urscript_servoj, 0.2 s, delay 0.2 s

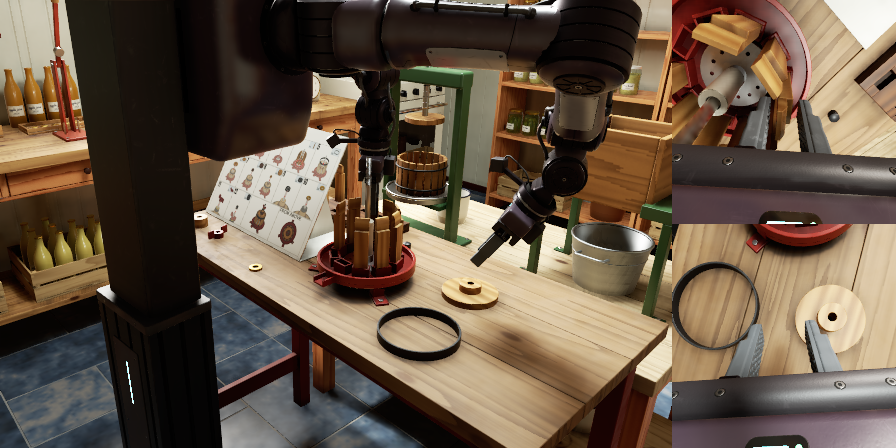R joints 95 76 -124 100 -57 30 8, 372 -312 131, -15 54 -83, 97 26 0, 39. L joints 92 7 -112 95 -69 0 119, 407 -22 138, 0 1 -100, 85 52 1, 25. Torso joints 822. Base. Camera -487 -757 564, 67 64 -38, 69 -73 1
servoj([1.6578, 1.3324, -2.1578, 1.7431, -0.9895, 0.5204, 0.1476]) # right
rq_move(163) # right
servoj([1.6107, 0.1241, -1.9474, 1.6635, -1.2005, -0.0028, 2.0845]) # left
rq_move(196) # left
set_torso([0.822])
set_base([0.000, 0.000, 0.0000])

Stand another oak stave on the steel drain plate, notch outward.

servoj([1.6592, 1.3316, -2.1571, 1.7437, -0.9911, 0.5203, 0.1494]) # right
servoj([1.7637, 0.2124, -1.9502, 1.7002, -1.2103, 0.1366, 1.9177]) # left
rq_move(175) # left
set_base([0.000, 0.000, -0.0003])
